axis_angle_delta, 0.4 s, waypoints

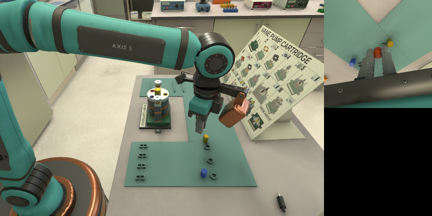R 718 6 91, 0 0 -100, 50 87 0, 15. Camera 609 -406 496, -1 78 -63, 100 0 -1

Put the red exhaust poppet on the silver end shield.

position: -11.0 12.5 7.1; rotation: 0.74 0.59 0.32 0.3; gripper: 0.9
